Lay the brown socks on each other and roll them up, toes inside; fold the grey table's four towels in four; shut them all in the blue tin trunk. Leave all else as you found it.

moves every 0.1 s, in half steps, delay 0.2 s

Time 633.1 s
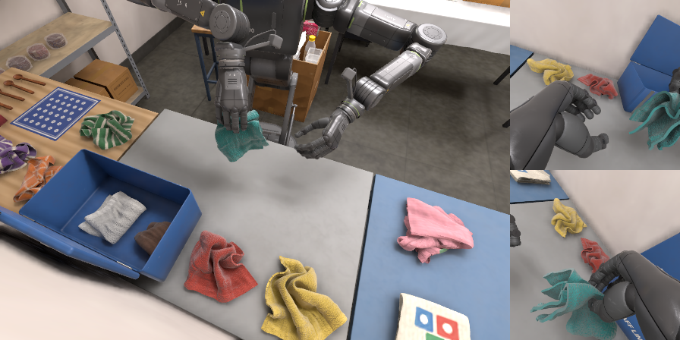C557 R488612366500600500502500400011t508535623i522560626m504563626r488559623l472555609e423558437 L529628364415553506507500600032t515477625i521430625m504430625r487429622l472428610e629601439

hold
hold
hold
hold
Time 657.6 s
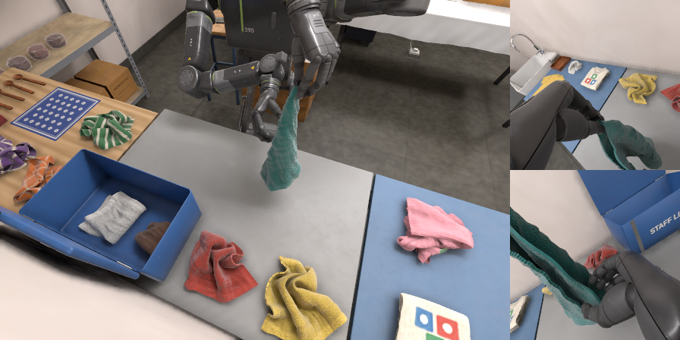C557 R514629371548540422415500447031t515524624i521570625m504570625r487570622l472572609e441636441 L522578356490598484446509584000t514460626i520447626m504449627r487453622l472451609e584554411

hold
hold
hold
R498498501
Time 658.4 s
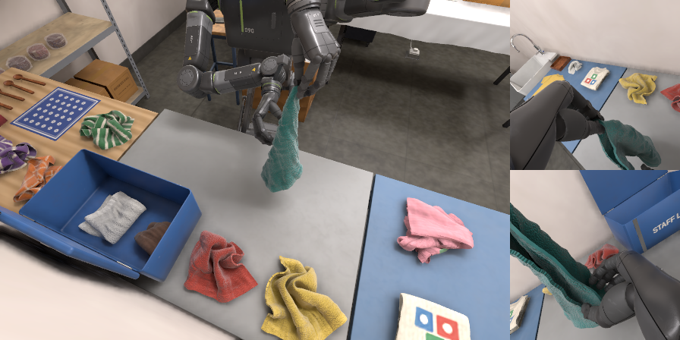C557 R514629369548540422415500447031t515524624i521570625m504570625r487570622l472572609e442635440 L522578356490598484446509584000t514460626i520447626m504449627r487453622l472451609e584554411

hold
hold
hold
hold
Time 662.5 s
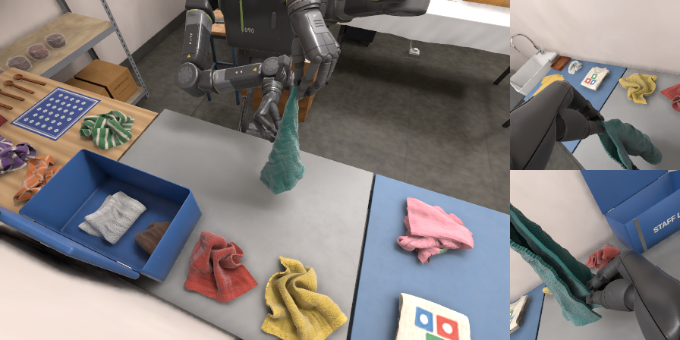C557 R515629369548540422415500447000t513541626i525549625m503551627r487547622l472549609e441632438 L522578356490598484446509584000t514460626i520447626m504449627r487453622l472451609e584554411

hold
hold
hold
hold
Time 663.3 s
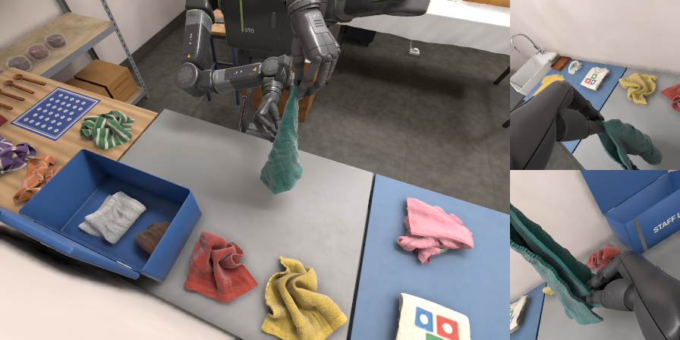C557 R515629369548540422415500447000t513541626i526549625m503551627r487547622l472549609e441632438 L522578356490598484446509584000t514460626i520447626m504449627r487453622l472451609e584554411

hold
hold
hold
hold
hold
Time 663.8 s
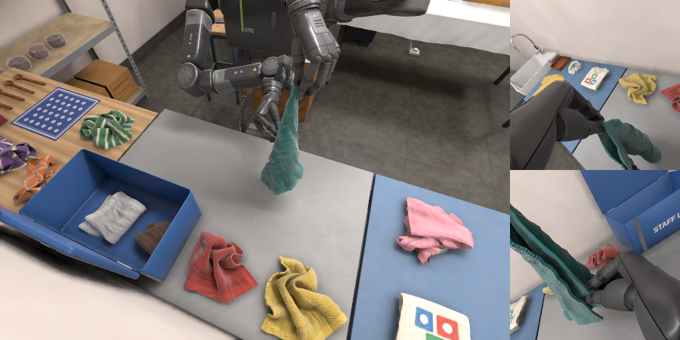C557 R515629369548540422415500447000t513541626i526549625m503551627r487547622l472549609e441632438 L522578356490598484446509584000t514460626i520447626m504449627r487453622l472451609e584554411

hold
hold
hold
hold
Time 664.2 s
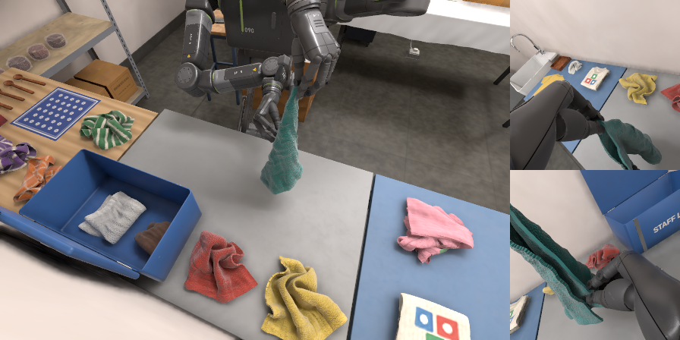C557 R515629369548540422415500447000t513541626i526549625m503551627r487547622l472549609e441632438 L522578356490598484446509584000t514460626i520447626m504449627r487453622l472451609e584554411

hold
hold
hold
hold
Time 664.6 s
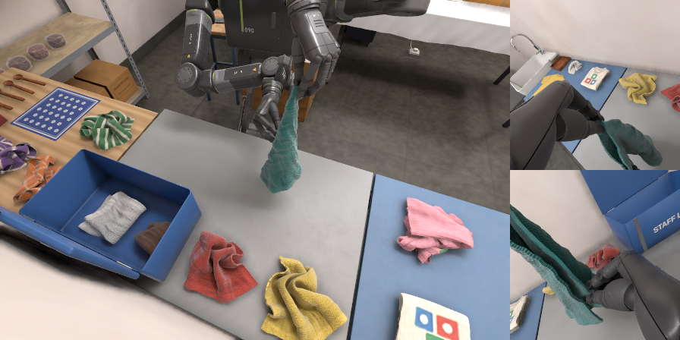C557 R515629369548540422415500447000t513541626i526549625m503551627r487547622l472549609e441632438 L522578356490598484446509584000t514460626i520447626m504449627r487453622l472451609e584554411

R495494504503500503500 L501496502498502501500
R491488505504498507500 L504496502497506500500
R484480506506494510500 L508494501499512498500
R478476508509490516500 L510494499499518496500
R474470509510488521500 L514494498499522496500
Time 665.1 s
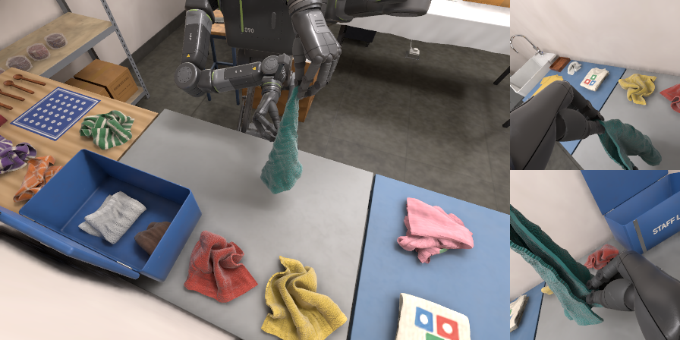C557 R514629369548542423415499447000t513541626i526549625m503551627r487547622l472549609e440631437 L522578356490598483447509585000t514460626i520447626m504449627r487453622l472451609e586554412

R474468509510488521500e468462488 L514496498497522497500
R474468509511486522500 L516496500497522497500
R474468509513486521500 L516498500497524497500
R472468508513488521500 L514500498497524497500
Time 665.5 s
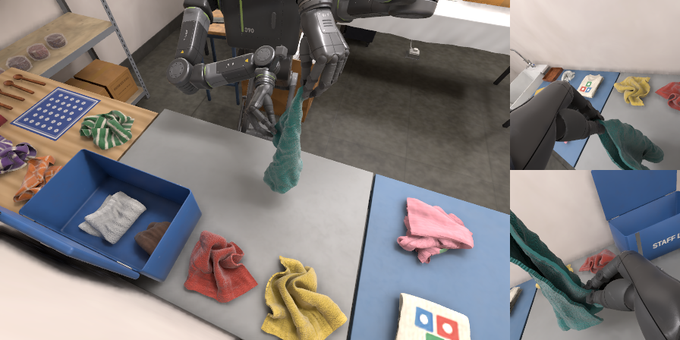C557 R509623371547555431421491439000t513541626i526549625m503551627r487547622l472549609e433624435 L525578355490598484462511592000t514460626i520447626m504449626r487453622l472451609e592556413

R475470508511488522500 L514502498497524497500
R477470507511486522500 L513502500498524494500
R477472507511486522500 L514504501499524496500
R475472508511488522500 L511506501497522497500
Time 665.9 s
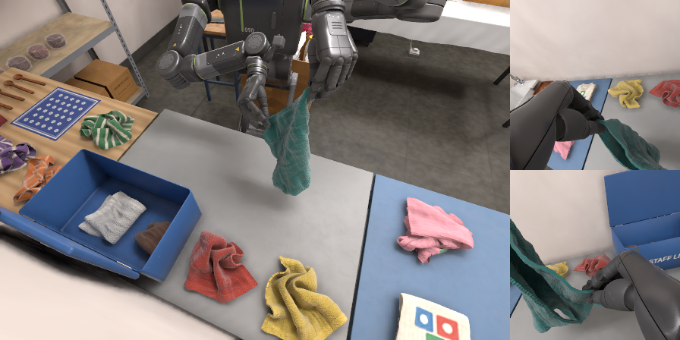C557 R504618372543567440429485431000t513541626i526549625m503551627r487547622l472549609e428617433 L529578354490598484478513597000t514460626i520447626m504449626r487453622l472451609e599559415

R477474507511488522500e481458493 L513510500497522497500
R480476507511488522500 L511514501497524497500e526514512
R478478505511488522500 L511516501499524496500
R480478504513486521500 L510516502497524497500
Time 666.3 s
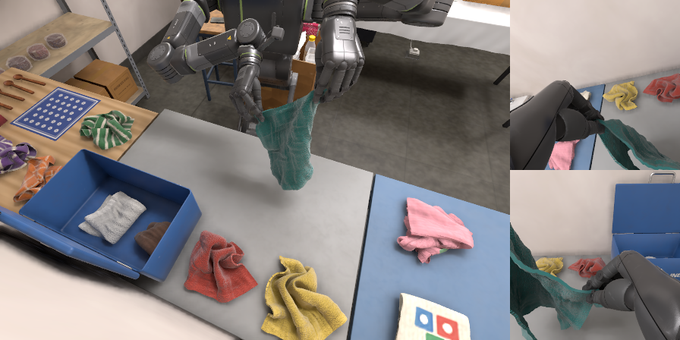C557 R500614373538577449437481424000t513541626i526549625m503551627r487547622l472549609e425611432 L531580354490598484492515599000t514460626i520447626m504449626r487453622l472451609e603562417

R480480504513486521500 L510520502497524497500
R483480504511486522500e487452498 L508524503497524497500
R483482504511488522500e483440499 L508528503499522496500
R483482504511488522500e489444499 L508530503499522496500
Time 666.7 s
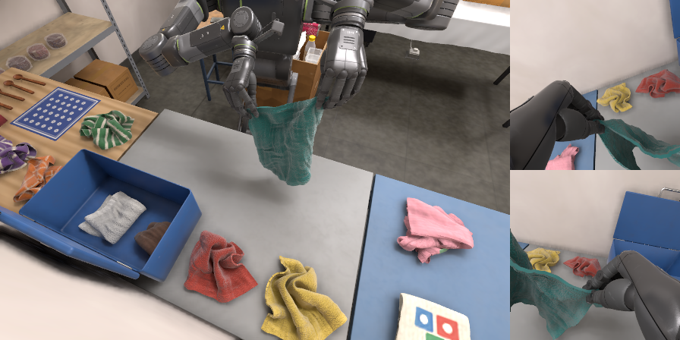C557 R495610374529587460449478417000t513541626i526549625m503551627r487547622l472549609e422601432 L534585353490598485512517598000t514460626i520447626m504450626r487453622l472451609e610567420

R483484504511488522500e494458500 L507532505499524496500
R484486503511486522500e496454501 L507532505496524495500
R484486503511486522500e493444504 L507534505497524497500
R484486503511488522500 L505536503497524497500
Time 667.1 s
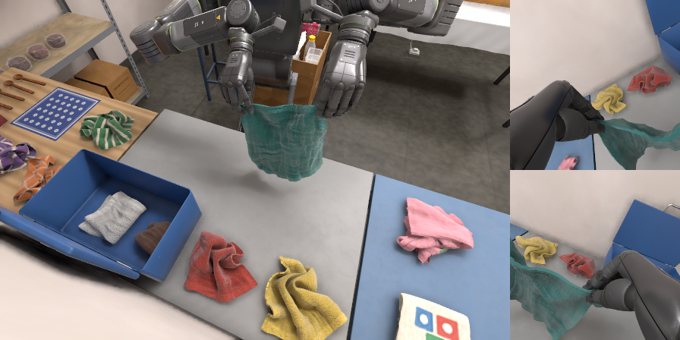C557 R492608375519593468459478412000t513541626i526549625m503551627r487547622l472549609e420593432 L536591354490598485526517595000t514460626i520447626m504450626r487453622l472451609e613571421

R484488503513488521500 L504538505497524497500
R489490502513488521500 L504536505497522497500
R489490502510488518500 L504532505499520496500
R491492502507492515500 L504524505499514496500
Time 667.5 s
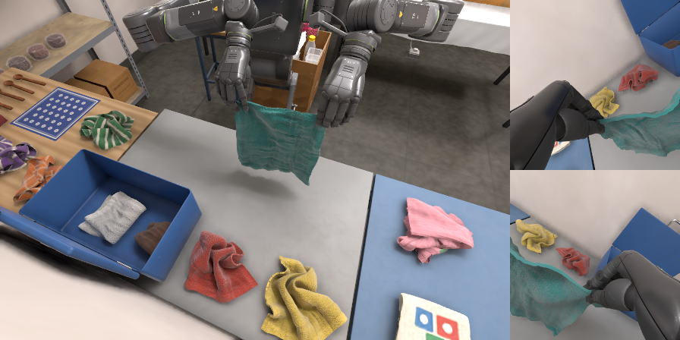C557 R488605375505597478472480406000t513541626i526549625m503551627r487547622l472549609e419583432 L537600354490598485544518588000t514460626i520447626m504450626r487453622l472451609e617577424

R491494502503494510500 L501514504499510498500
L498506504
hold
R498496504
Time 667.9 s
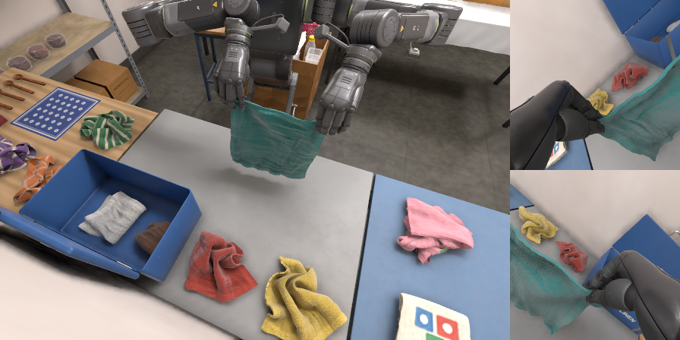C557 R487604375497598482479482404000t513541626i526549625m503551627r487547622l472549609e420581432 L538604354491598485552517584000t514460626i520447626m504450626r487453622l472451609e619578425

hold
hold
hold
hold
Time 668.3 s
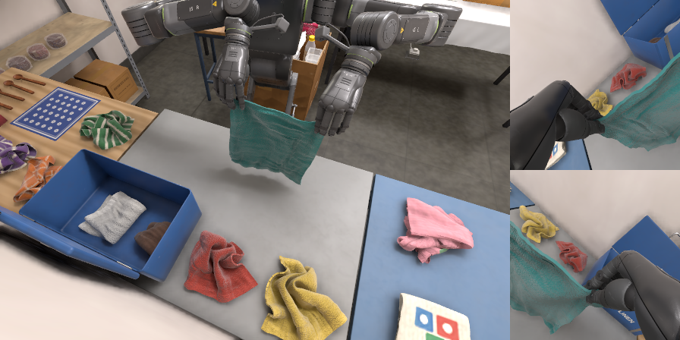C557 R487604376497598482479482404000t513541626i526549625m503551627r487547622l472549609e420581432 L538605354490598485552518583000t514460626i520447626m504450626r487453622l472451609e619579425

hold
hold
hold
hold
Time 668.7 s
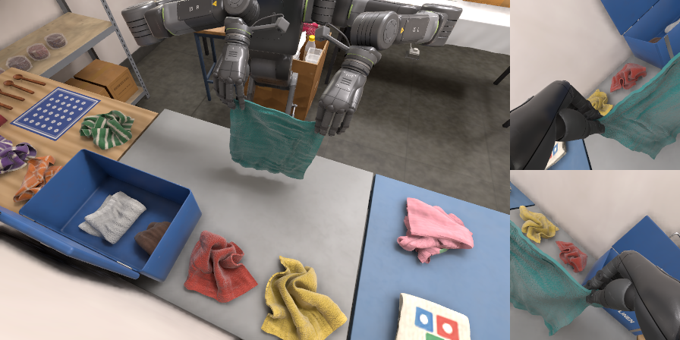C557 R487604376497598482479482404000t513541626i526549625m503551627r487547622l472549609e420581432 L538605354490598485552518583000t514460626i520447626m504450626r487453622l472451609e619579425

hold
hold
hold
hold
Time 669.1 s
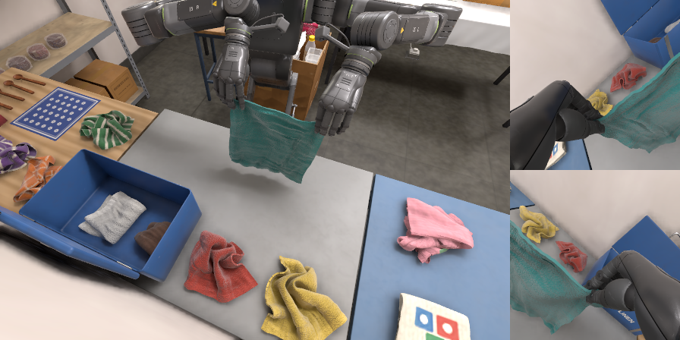C557 R487604376497598482479482404000t513541626i526549625m503551627r487547622l472549609e420581432 L538605354490598485552518583000t514460626i520447626m504450626r487453622l472451609e619579425

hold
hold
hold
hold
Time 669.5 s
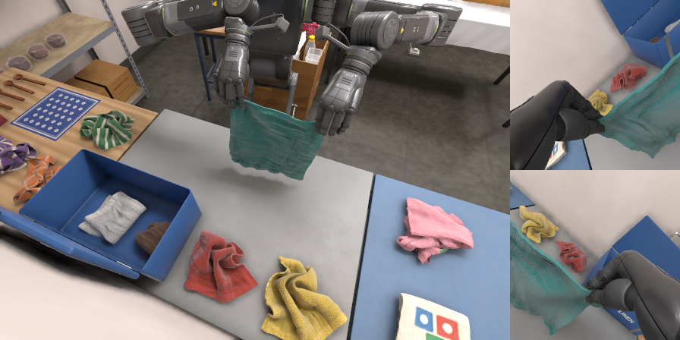C557 R487604376497598482479482404000t513541626i526549625m503551627r487547622l472549609e420581432 L538605354490598485552518583000t514460626i520447626m504450626r487453622l472451609e619579425

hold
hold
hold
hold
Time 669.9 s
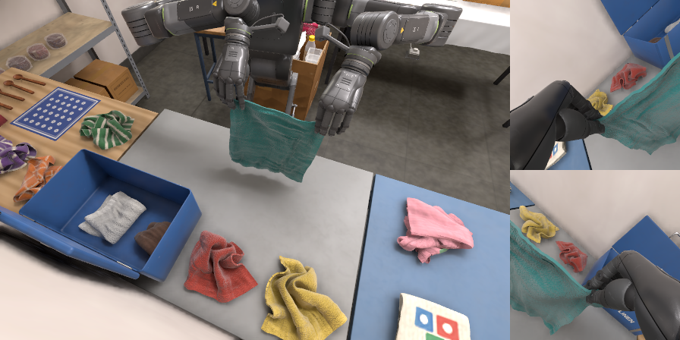C557 R487604376497598482479482404000t513541626i526549625m503551627r487547622l472549609e420581432 L538605354490598485552518583000t514460626i520447626m504450626r487453622l472451609e619579425

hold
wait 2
R495498507 L495498507
R491500511 L491498511
R483500517 L483498517
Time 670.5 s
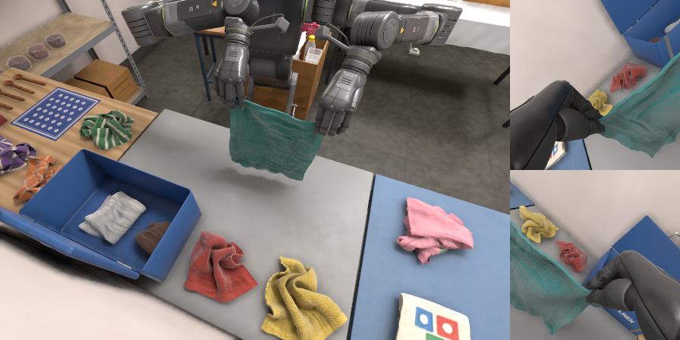C557 R487604376497598482479482404000t513541626i526549625m503551627r487547622l472549609e420581432 L538605354490598485552518583000t514460626i520447626m504450626r487453622l472451609e619579425

R477500525 L477498525
R472500529 L472500529
R469500532 L469500532
R469500532501500502500 L469500532
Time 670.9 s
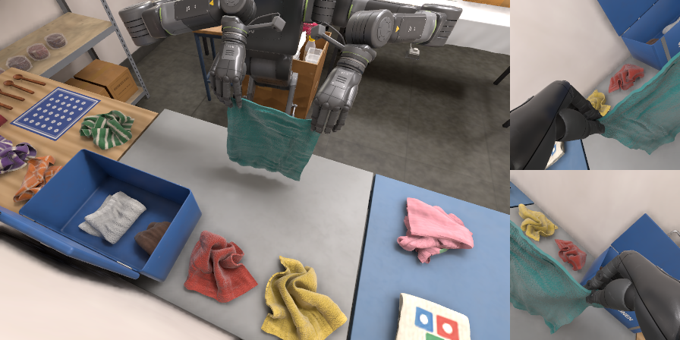C557 R484605378497598482479482404000t513541626i526549625m503551627r487547622l472549609e417582433 L535605357490598485552518583000t514460626i520447626m504450626r487453622l472451609e618579425

R471502530e472500516 L469500532e492490497
R471502530e470498518 L472502532
R469500532 L471502533
R471500533 L469500532
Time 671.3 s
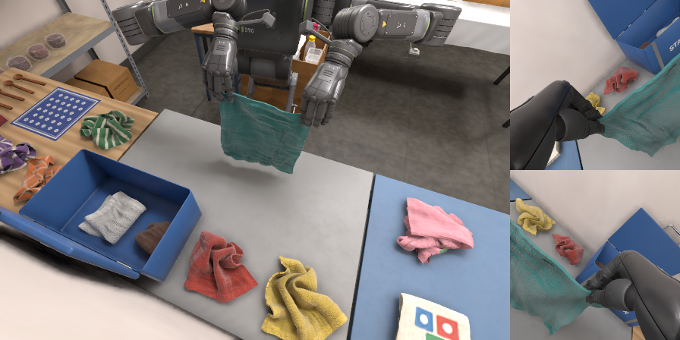C557 R477606385496598483479482404000t513541626i526549625m503551627r487547622l472549609e409583438 L529605364490598485552518583000t514460626i520447626m504450626r487453622l472451609e617577423

R469500532 L469498532
R469502532 L471500530
R471502530e468492525 L471502530
R475504527e470482526 L473504526
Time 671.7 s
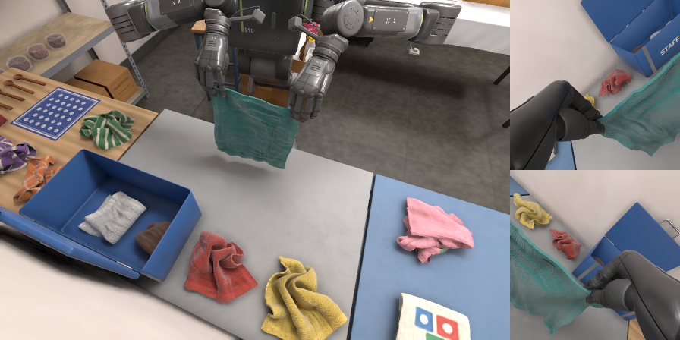C557 R472606390496598483479482404000t513541626i526549625m503551627r487547622l472549609e404583440 L524606369490598485552518583000t514460626i520447626m504450626r487453622l472451609e615576422

R477506520e471484525 L479504521
R482510513 L482510513
R489516502 L487516503
R492516494 L492516494
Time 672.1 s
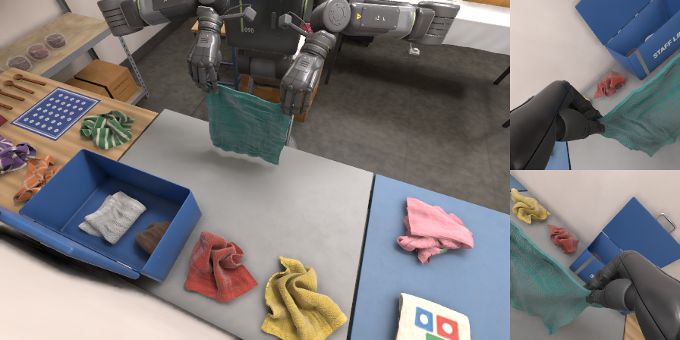C557 R467607395496598482479482404000t513541626i526549625m503551627r487547622l472549609e398581445 L518607374490598485552518583000t514460626i520447626m504450626r487453622l472451609e612575420

R494518490 L495518491
R492518488 L494520487
R490518482 L490518482
R488518476 L488516476
